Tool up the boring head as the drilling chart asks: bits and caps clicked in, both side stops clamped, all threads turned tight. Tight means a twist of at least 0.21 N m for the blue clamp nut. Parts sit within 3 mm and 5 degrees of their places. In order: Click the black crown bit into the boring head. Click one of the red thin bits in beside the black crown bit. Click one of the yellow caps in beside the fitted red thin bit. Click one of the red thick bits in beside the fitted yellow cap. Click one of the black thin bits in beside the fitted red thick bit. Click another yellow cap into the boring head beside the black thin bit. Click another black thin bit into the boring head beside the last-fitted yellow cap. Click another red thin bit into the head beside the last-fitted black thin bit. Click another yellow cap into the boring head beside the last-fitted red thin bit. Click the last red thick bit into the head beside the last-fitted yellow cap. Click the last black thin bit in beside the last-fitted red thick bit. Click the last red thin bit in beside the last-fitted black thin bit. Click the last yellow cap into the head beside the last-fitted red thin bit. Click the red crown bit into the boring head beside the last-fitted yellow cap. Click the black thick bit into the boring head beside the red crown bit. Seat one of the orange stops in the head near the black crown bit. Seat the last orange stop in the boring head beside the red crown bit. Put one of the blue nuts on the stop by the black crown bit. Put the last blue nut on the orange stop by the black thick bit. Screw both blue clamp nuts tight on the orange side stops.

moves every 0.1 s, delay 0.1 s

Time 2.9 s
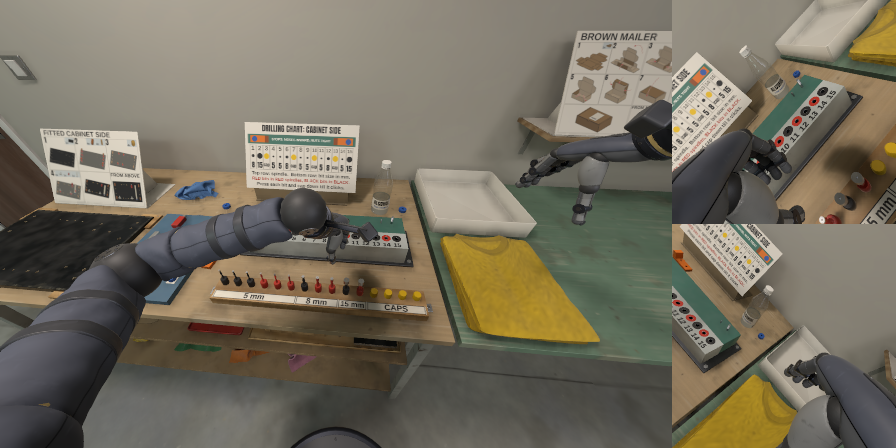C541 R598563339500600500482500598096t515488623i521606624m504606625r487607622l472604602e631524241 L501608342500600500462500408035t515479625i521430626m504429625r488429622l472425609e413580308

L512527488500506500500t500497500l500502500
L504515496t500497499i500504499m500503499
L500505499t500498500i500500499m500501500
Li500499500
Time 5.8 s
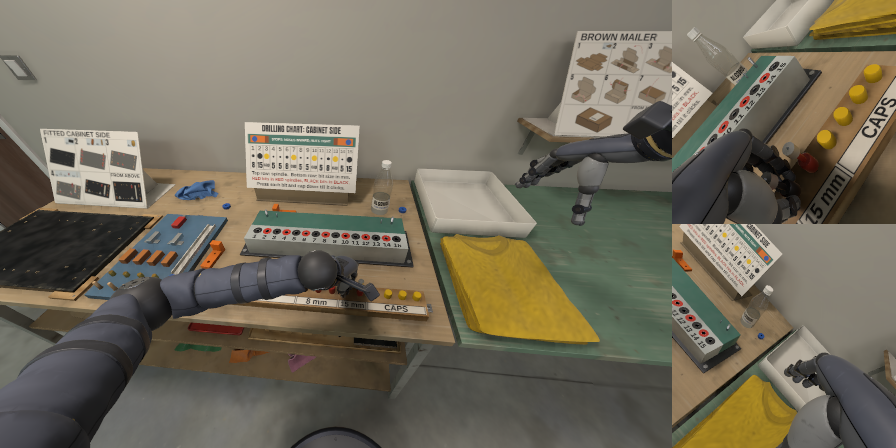C541 R598564339500600500482500598096t515488623i521606624m504606625r487607622l472604602e631524241 L506636337500600500455500411011t515468624i521441626m504444625r488448622l473446609e414595302

L500479500i499511496
L501465501i499513496m501505498
L502455503t502485495
L511458511t502483494i500514495
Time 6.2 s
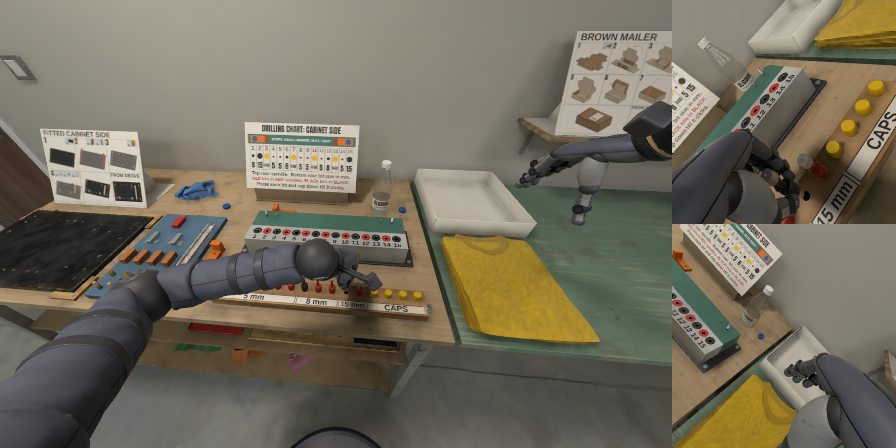C541 R598564339500600500482500598096t515488623i521606624m504606625r487607622l472604602e631524241 L506624338500600500455500411010t515467624i521440626m504444625r488449622l473447609e415590305

L524471523t502480493i500515494e526481517
L534485532t502478492i499516494m500506497e535485516
L538494536e540488513
L539497537t503478492
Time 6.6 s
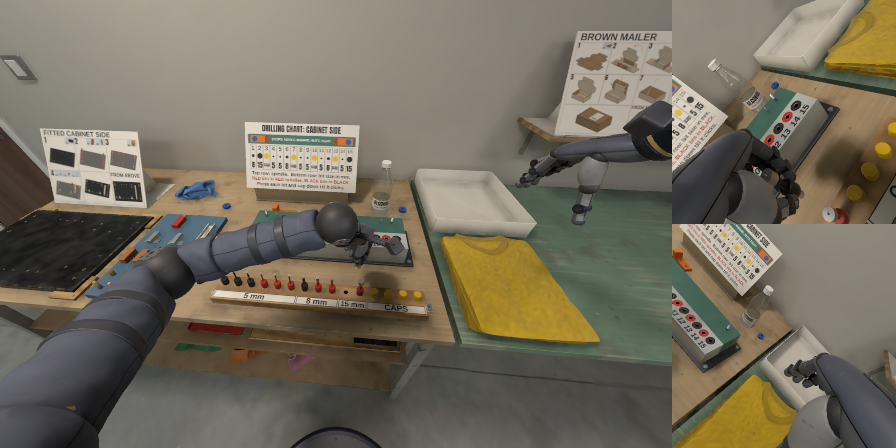C541 R598564339500600500482500598096t515488623i521606624m504606625r487607622l472604602e631524241 L516615348500600499455500411010t514467624i522441626m504444625r488449622l473447609e425584311

L538497538
L538497538
L538498537e546481504
L538499536e546470503
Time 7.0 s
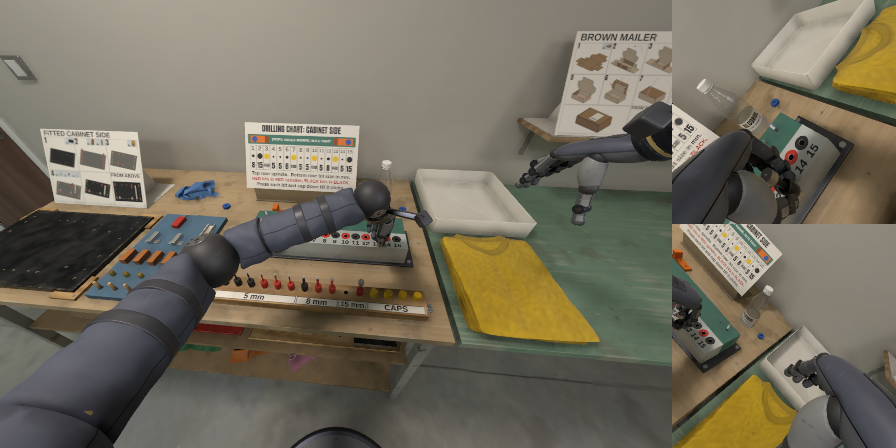C541 R598564339500600500482500598096t515488623i521606624m504606625r487607622l472604602e631524241 L533614364500600499455499411009t514467624i522441626m504444625r488449622l473447609e444580314

L536499535e549464500
L527502528e541476495
L513510515e522495495
L503514505
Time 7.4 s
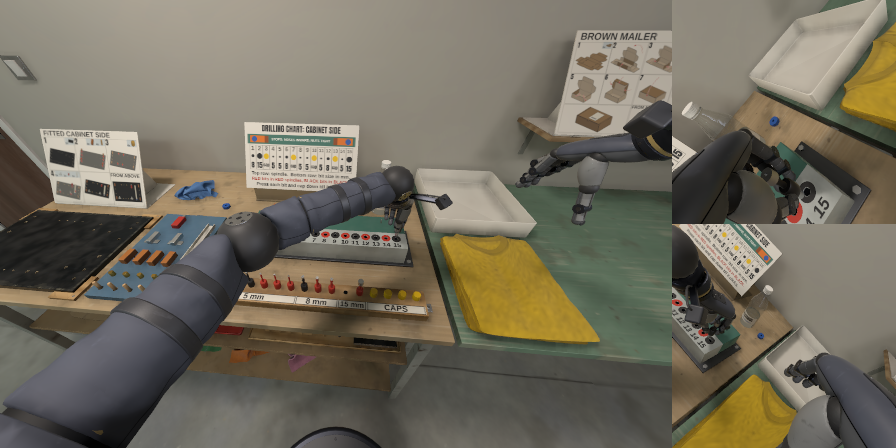C541 R598564339500600500482500598096t515488623i521606624m504606625r487607622l472604602e631524241 L546615376500600499455499411009t514467624i522441626m504444625r488449622l473447609e464568314

L498509501
hold
hold
hold
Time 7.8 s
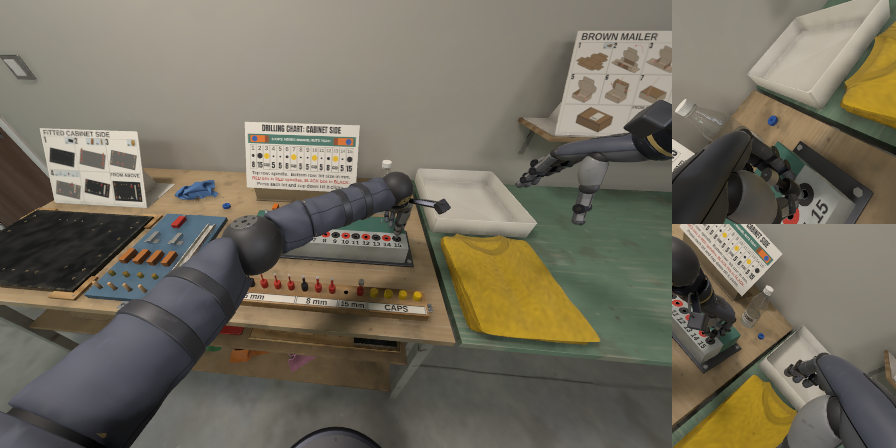C541 R598563339500600500482500598096t515488623i521606624m504606625r487607622l472604602e631524241 L546618377500600500455500411009t514467624i522441626m504444625r488449622l473447609e466569313

L501501500t504479493i498517494
L501503500
L501504500500500499500
L500504500
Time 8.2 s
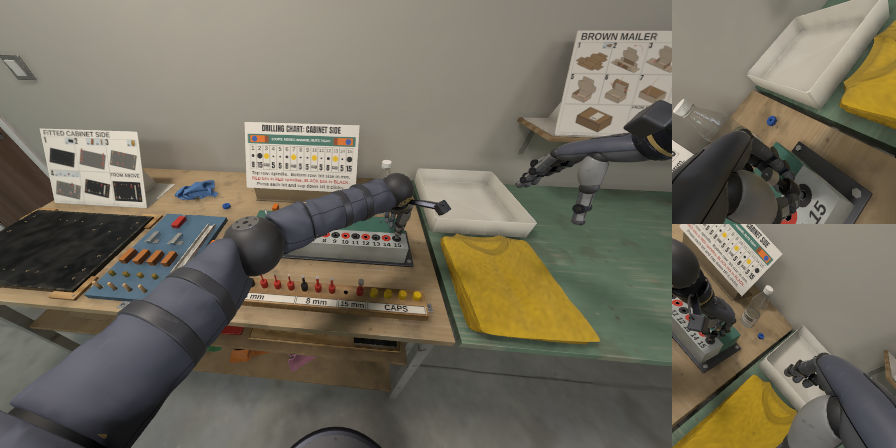C541 R598563339500600500482500598096t515488623i521606624m504606625r487607622l472604602e631524241 L547619377500600500455500411010t515467624i520440626m504444625r488449622l473447609e466569313

L500504500
L500504500
L500503500
hold
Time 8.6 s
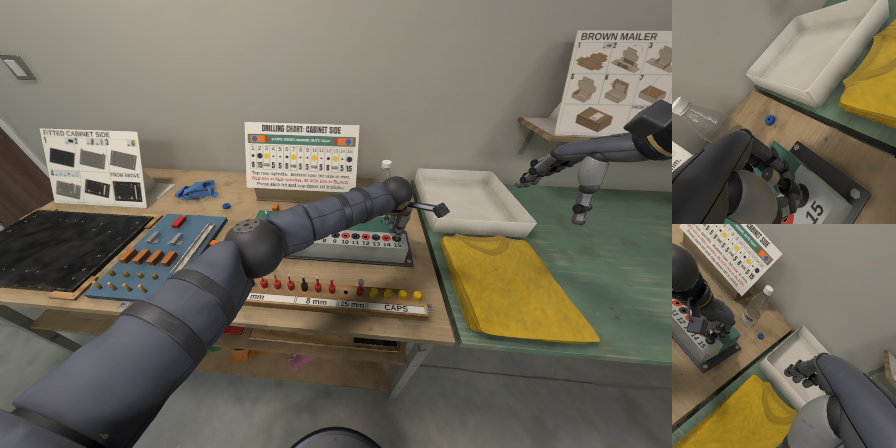C541 R598563339500600500482500598096t515488623i521606624m504606625r487607622l472604602e631524241 L547621377501600500455500411010t515467624i520440626m504444625r488449622l473447609e466570313

hold
hold
L500507500t503472488i500522490m501507497
L500513499t503471487
R500500500 L500516499t504470487i498522490
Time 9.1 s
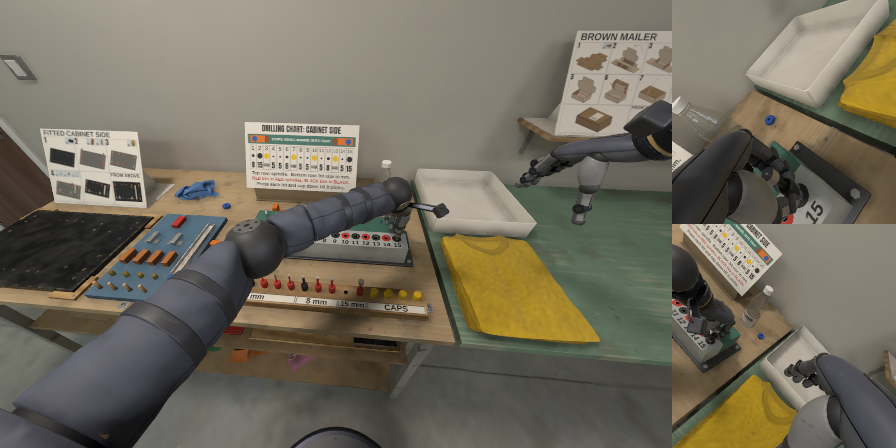C541 R598563339500600500482500598096t515488623i521606624m504606625r487607622l472604602e631524241 L547621377501600500455501411009t515467624i522441626m504444625r488449622l473447609e466571313

L501519500t506472488m501509496
L502516501
L502516501t508472488i492510496
L502513501
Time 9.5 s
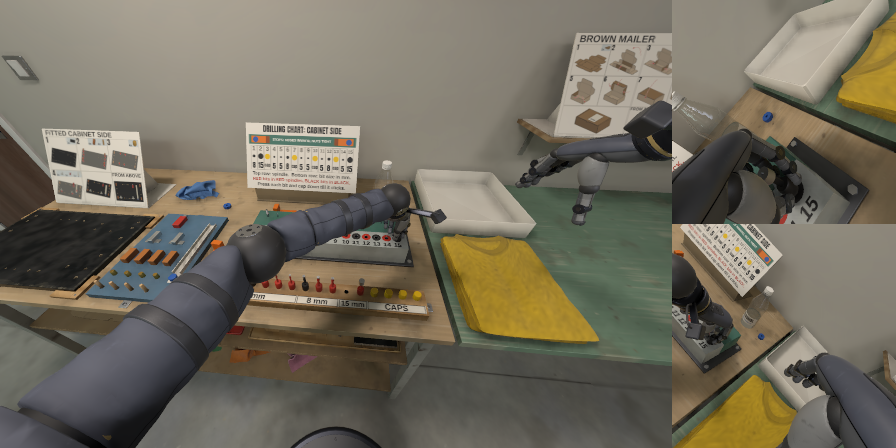C541 R598563339500600500482500598096t515488623i521606624m504606625r487607622l472604602e632524242 L547625378501600501455501411003t510464623i528449624m504442626r488449622l473447609e467573314

hold
L501507502i495514493m501511495
L500503503
L500500503
